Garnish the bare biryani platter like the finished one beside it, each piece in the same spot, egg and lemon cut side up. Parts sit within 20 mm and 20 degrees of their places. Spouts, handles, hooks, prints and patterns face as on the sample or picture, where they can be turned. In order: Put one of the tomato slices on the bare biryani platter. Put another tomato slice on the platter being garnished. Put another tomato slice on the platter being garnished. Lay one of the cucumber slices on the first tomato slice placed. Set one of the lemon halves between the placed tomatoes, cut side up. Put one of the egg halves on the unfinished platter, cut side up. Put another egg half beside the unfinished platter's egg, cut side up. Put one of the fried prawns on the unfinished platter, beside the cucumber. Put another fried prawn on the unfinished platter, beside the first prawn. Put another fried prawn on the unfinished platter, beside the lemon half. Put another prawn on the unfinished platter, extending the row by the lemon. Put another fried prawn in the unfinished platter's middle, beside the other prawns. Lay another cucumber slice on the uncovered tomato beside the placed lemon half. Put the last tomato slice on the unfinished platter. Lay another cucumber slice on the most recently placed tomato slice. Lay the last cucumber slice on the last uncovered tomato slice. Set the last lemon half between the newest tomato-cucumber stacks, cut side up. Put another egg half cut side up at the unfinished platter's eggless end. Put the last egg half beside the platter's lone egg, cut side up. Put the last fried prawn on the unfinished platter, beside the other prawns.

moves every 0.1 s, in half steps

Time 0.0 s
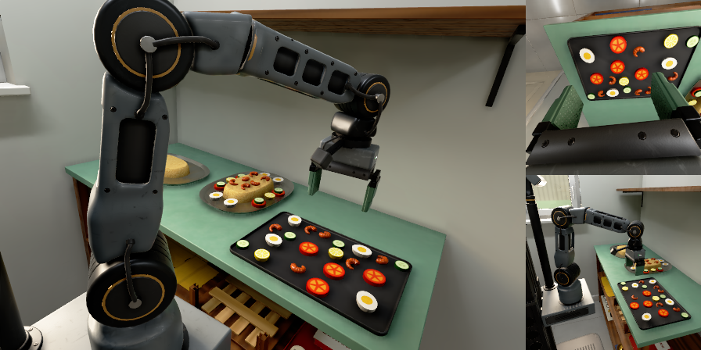C521 R541555378500600500413500550094e466493342

hold
B499500503
B497500509
B494500519
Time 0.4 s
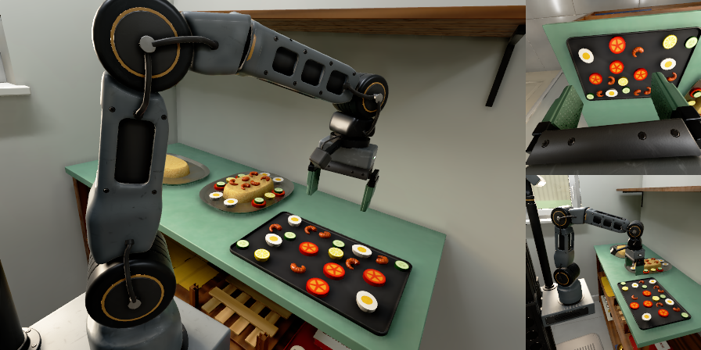C521 R541555379500600500413500549094e465493342

B490500530
B487500539
R498500501 B484499548
B481499556
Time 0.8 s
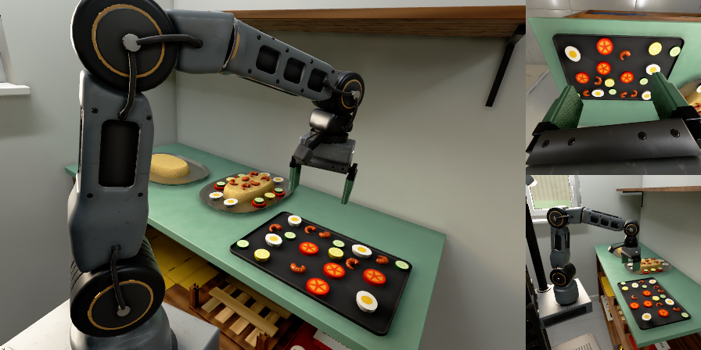C521 R530555384500600500407500538094e461493339

B479499562
B477499567
B475498574
B473498580
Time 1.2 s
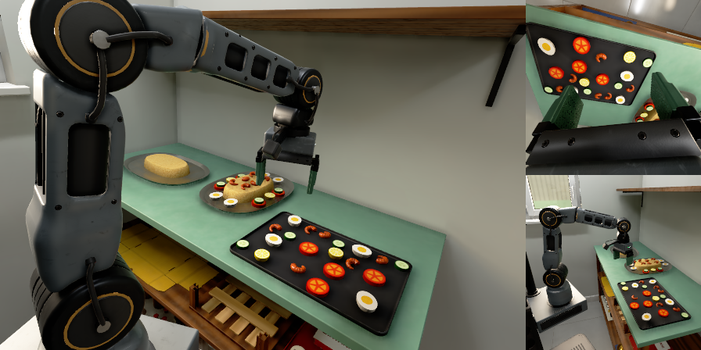C521 R516555390500600500402500522094e454493332

R498498501 B472498582
B471498584
R500500500 B471497586
B471497587
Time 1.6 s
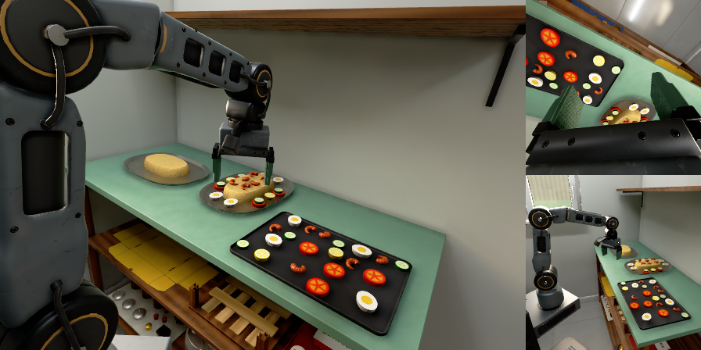C521 R490555393500600500400500494094e448493322

B471497584
B472498581
B473498577
B475498574
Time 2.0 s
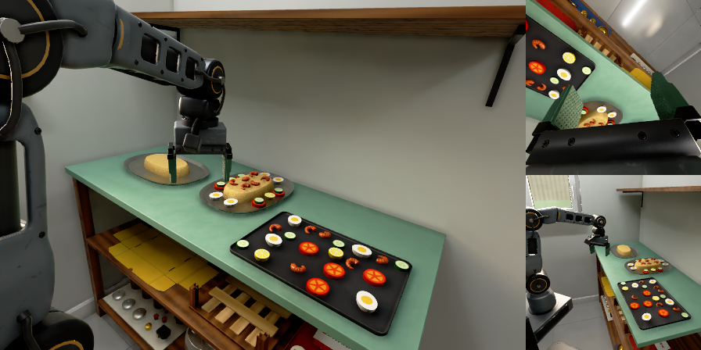C521 R469555390500600500404500471094e444493311

B476498570
B479498563
B481498555
B484499547
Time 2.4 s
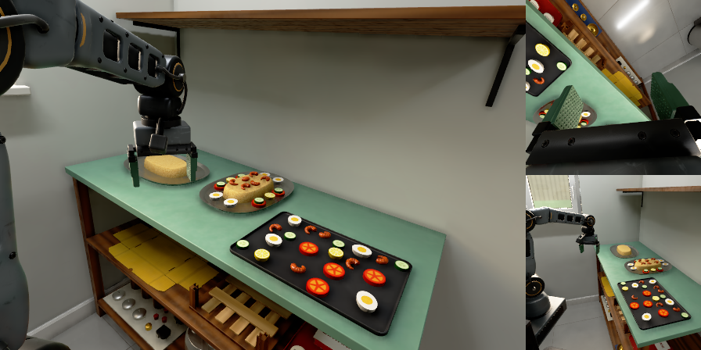C521 R453555384500600500411500455094e443493302

B486499538
R503500501 B489499530
B493499523
B497499512
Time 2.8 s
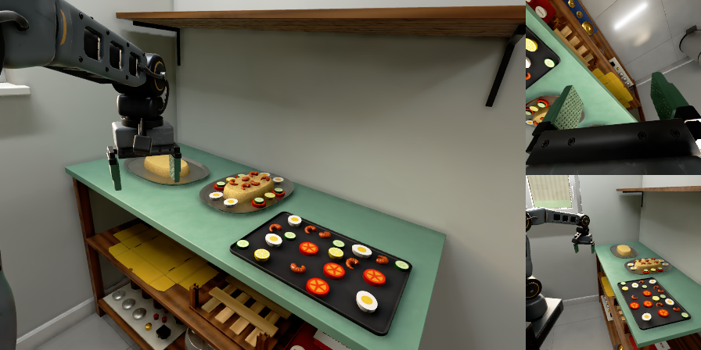C521 R448554381500600501415500448094e443493297

R501500502 B502499506
B512499508
B526500517
B540500529
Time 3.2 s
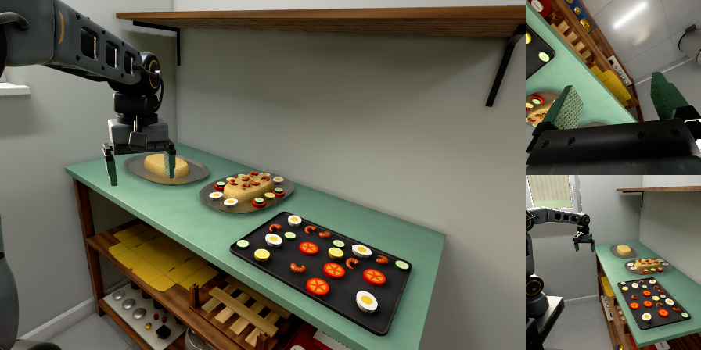C521 R442554386500600501416500446094e440493301

R495502504 B551501538
B559502542
B564503546
B565503545
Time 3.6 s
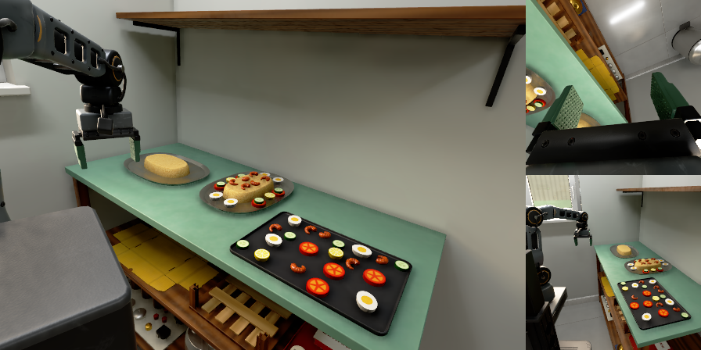C521 R415555406500600500422500437094e425493319

B563503542
B558503538
B551503534
B540502526
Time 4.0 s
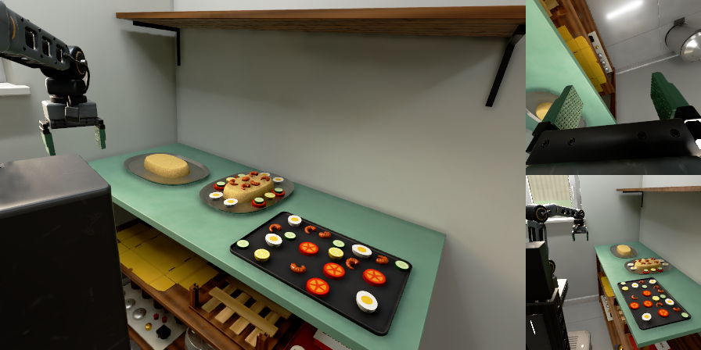C521 R389555421500600500430500429094e407493337

B526501516
B512501505
B504501497
R504500498 B502501489
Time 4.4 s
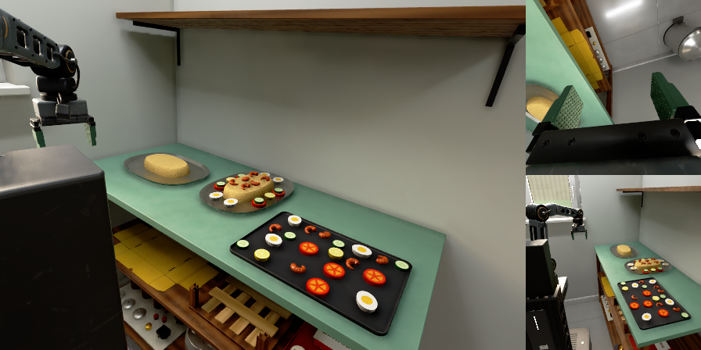C521 R384554423500600500431500428094e401493341

R502500499 B504501480
B507501472
B510501465
R501500502 B512501458
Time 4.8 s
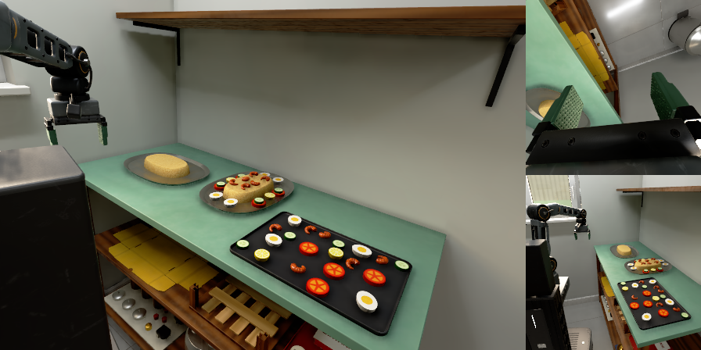C521 R389554427500600500426500433094e401493344

B514500451
B516500444
B518500438
R500500500 B519500432
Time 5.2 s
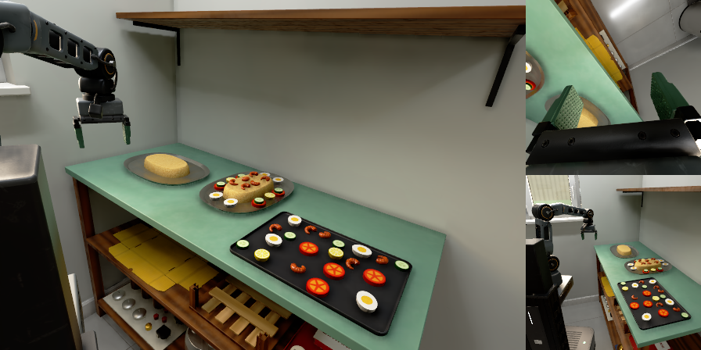C521 R403555435500600500416500446094e400493350

B520499426
R502500499 B522499421
B523499417
B524499413
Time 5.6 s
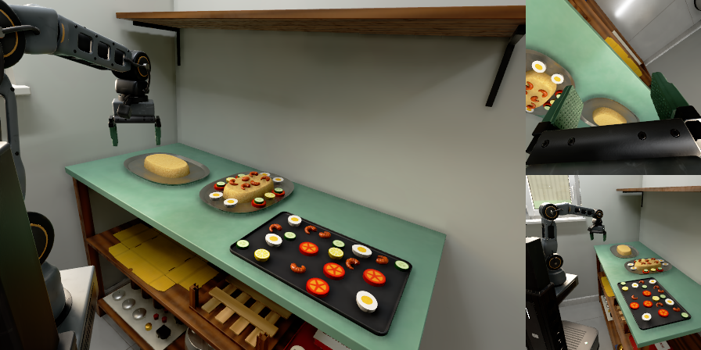C521 R422555442500600500406500465094e400493359

B525498409
B526498408
B526498407
B526498407
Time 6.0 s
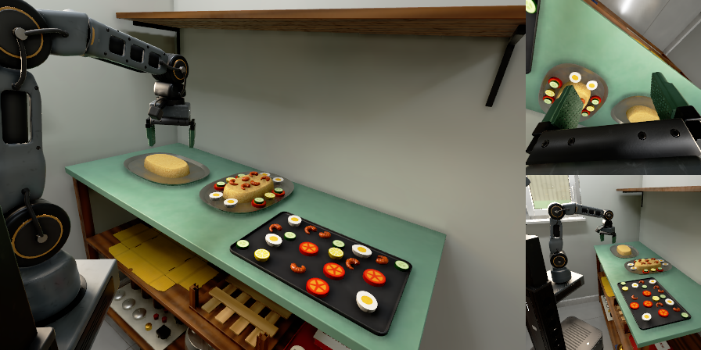C521 R444555444500600500401500490094e403493369

R502500499 B526498406
B526498408
B526498409
B525498412
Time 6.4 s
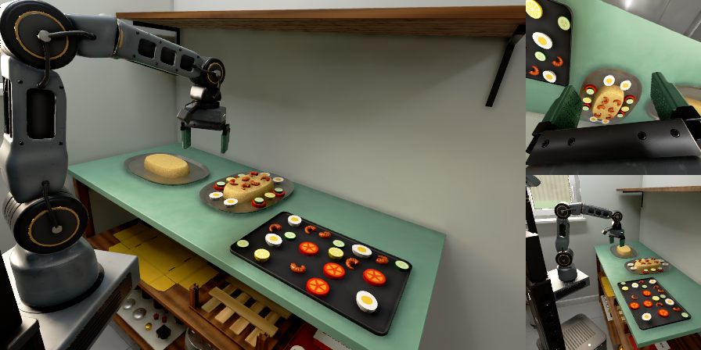C521 R468555441500600500401500515094e409493379

B524498416
B522498421
B521498425
B520498431
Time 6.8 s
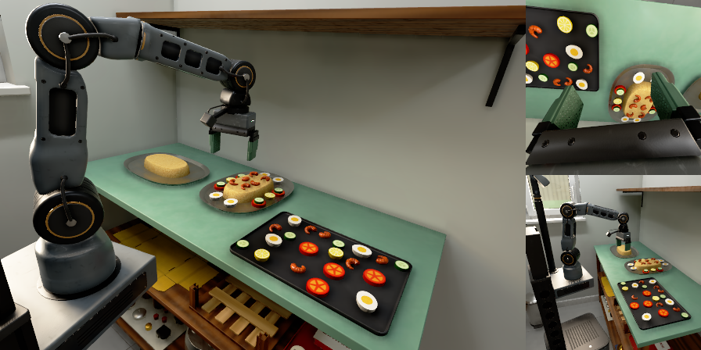C521 R484555434500600500406500534094e416493385

B519498438
B517499444
R498500501 B514499451
B512499459
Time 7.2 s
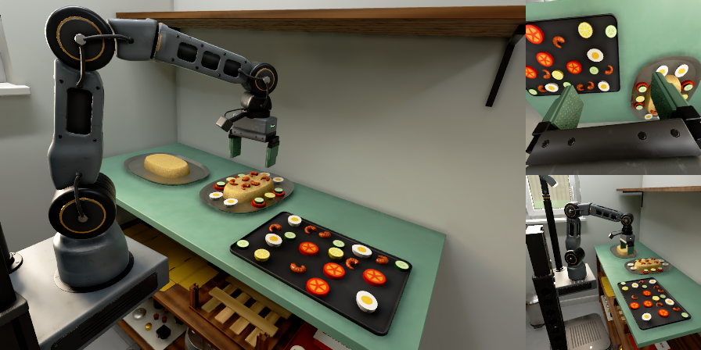C521 R497555426500600500413500549094e422493389

B510499466
B509499473
B506499481
B504499489
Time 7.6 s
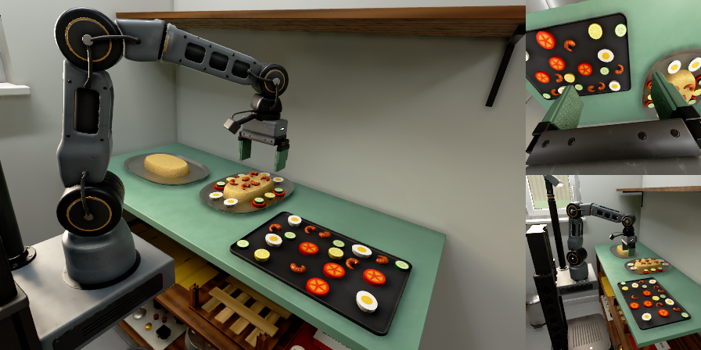C521 R504555421500600500418500557094e425493391

R499500503
hold
hold
hold
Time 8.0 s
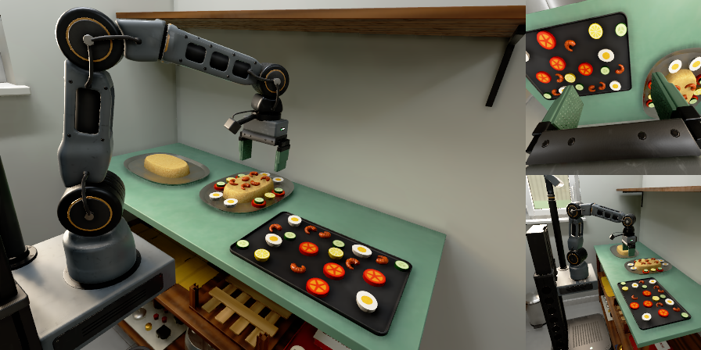C521 R504555421500600500418500557094e426493391

R515510494500502500469 B500500500
R531522487500504500500
R552538480500508500500
R567550473500512500500
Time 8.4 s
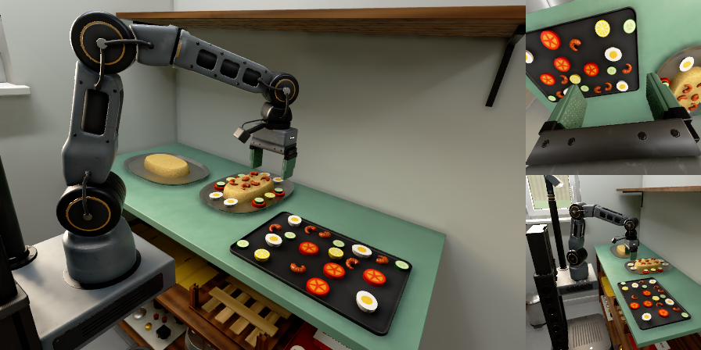C521 R511560418500600500420500560078e431494393

R578562469500516500500
R585566465500518500500
R587570465500522500500
R586574463499524498500
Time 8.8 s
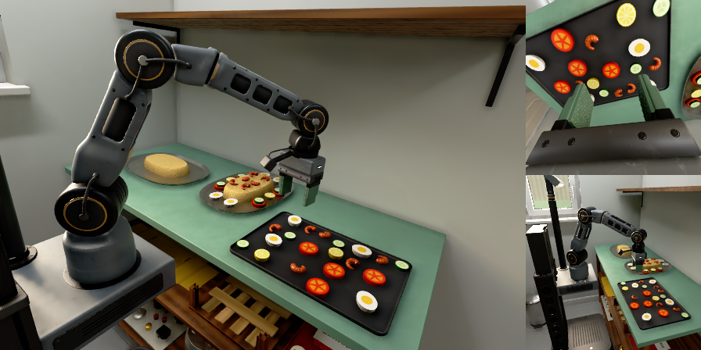C521 R529574411499600501429499571063e448499395

R583578464499524498500
R582580467499524498500
R578582469500522500500
R574584470500520500500
